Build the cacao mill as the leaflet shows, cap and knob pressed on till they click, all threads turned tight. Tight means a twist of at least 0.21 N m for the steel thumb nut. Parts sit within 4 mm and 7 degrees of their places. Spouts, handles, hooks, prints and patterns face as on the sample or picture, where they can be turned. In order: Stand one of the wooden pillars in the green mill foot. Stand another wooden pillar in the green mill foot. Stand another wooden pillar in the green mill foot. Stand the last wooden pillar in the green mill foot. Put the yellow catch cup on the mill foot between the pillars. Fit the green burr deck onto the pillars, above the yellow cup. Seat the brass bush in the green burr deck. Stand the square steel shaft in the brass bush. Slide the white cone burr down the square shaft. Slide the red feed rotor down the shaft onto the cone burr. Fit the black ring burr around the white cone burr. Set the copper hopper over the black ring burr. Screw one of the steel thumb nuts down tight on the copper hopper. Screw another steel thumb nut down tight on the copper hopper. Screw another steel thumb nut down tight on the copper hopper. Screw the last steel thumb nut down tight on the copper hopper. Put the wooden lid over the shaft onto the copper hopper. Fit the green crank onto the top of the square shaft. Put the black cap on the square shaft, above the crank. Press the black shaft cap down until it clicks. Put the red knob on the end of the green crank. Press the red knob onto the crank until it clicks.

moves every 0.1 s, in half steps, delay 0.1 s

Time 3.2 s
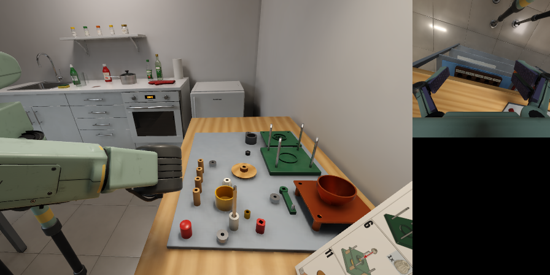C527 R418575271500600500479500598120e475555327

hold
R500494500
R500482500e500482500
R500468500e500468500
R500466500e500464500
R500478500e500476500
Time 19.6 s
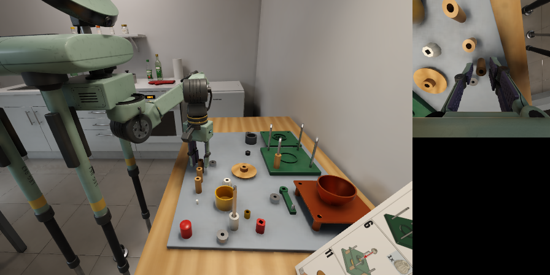C527 R492592388500600500411500545034e484541477

R500500500500500500479
hold
hold
hold
hold
hold
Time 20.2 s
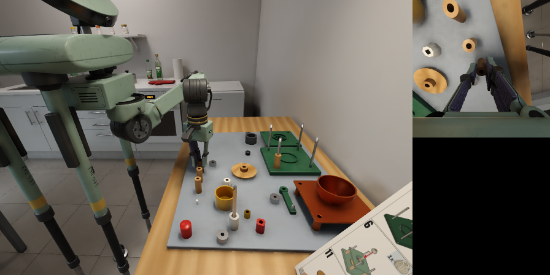C527 R492592388500600500411500545018e484541477

hold
hold
R500500500500500500490
hold
hold
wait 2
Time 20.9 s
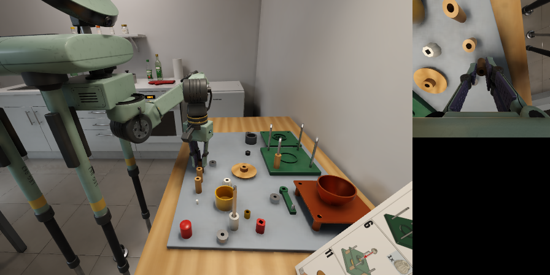C527 R492592388500600500411500545018e484541477

hold
R500478500
R502454502
R519438508
R540438515
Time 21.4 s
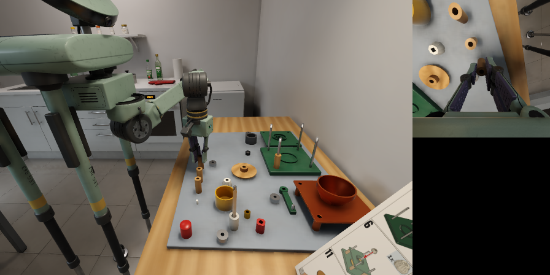C527 R493584388501600500411501545018e483539477

R570446528
R595450535e480472504
R607454539500500500500e482464500
R610452541
R612452543
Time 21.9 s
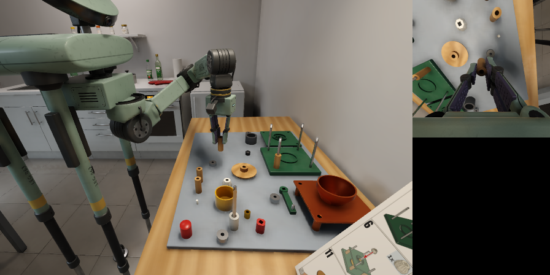C527 R516571397499600499411500545018e481534477

R612452543
R610452541
R612450543
R612452543
R605456540
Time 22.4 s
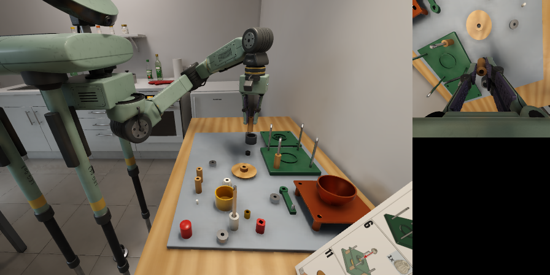C527 R544558408499600499411500545018e488531470

R591468533
R574484527
R548504516
R525516507
R510516503
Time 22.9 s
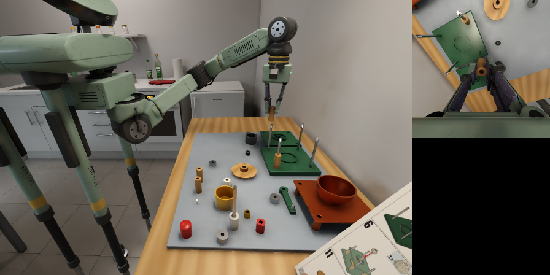C527 R560556414500600500411500545018e494530463

hold
hold
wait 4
R498506500
R498512502
R500520502
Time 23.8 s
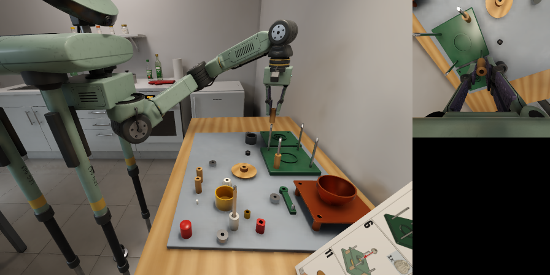C527 R560557414500600500411500545018e493531464

R500524502
R500534500
R500544500e491504511
R500562498e486502516
R500578500e490514517
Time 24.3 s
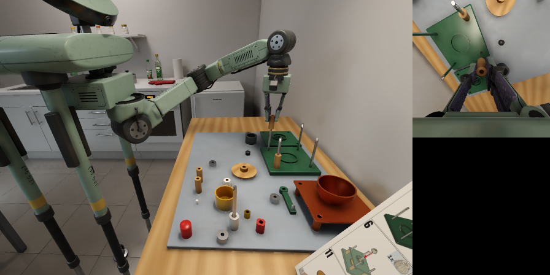C527 R560565414500600500411500545018e492533467

R500586500
R500584500
R500564500
R500546500
R500530500
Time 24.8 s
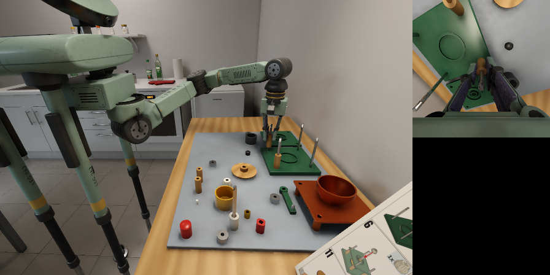C527 R560585414500600500411500545018e492541471

R500520500
R500510500
hold
hold
R500508500500502502513
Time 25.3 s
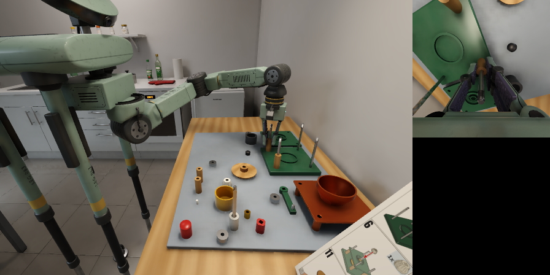C527 R560587414500600500411500545018e492542471

hold
R500508500500500500500
hold
hold
hold
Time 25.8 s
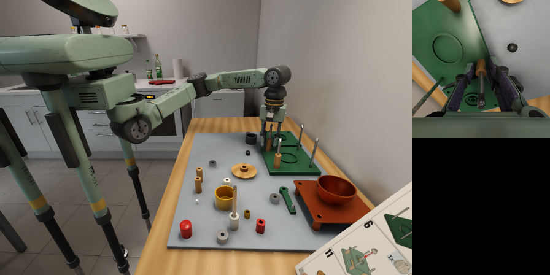C527 R560588414500600500411500545031e492542471

R500490500
R500476500
R500452500
R500428500
R500412500
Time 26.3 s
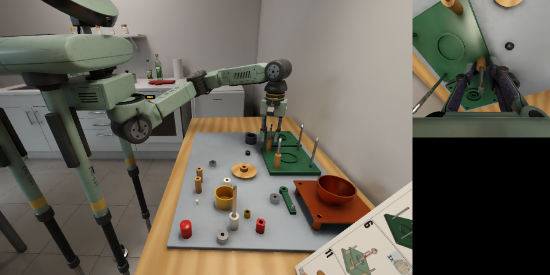C527 R560580414500600500411500545031e491538470

R500404500
R491418495
R476440487
R453470473500500500503
R424498457
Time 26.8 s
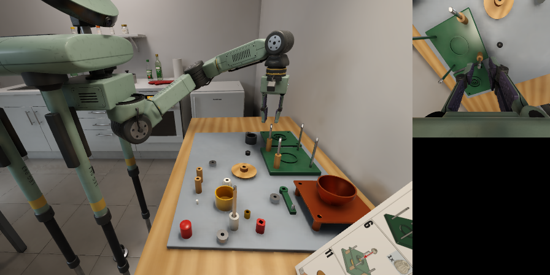C527 R555562411500600500411500545031e490529467

R403520445
R390528439
R388530439
R386532437
R388532437
